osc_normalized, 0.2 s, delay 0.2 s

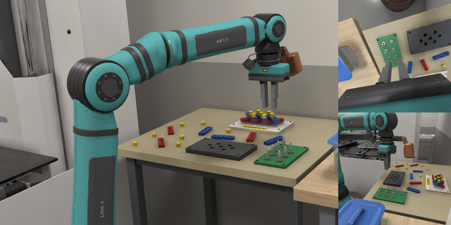R 679 -84 171, 0 0 -100, -18 98 0, 18. Camera -495 -1001 549, 63 74 -25, 74 -66 -8

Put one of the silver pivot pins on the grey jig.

[0.003, -0.004, -0.166, 0.000, 0.000, 0.000, 0.67]
